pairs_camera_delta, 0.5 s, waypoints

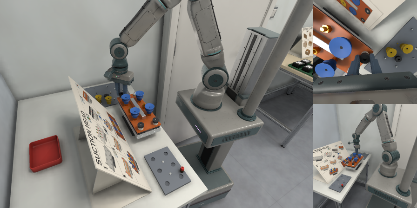R -167 -51 854, -7 77 63, -95 -25 20, 24. Base. Camera 621, 7 -77 -63

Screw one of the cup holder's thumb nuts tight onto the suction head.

position x=+1 y=+1 z=+1 rotation rx=-4.6 ry=+52.8 rz=+42.9 grip=-24 | base forward=+0 left=+0 turn_left=+0.0
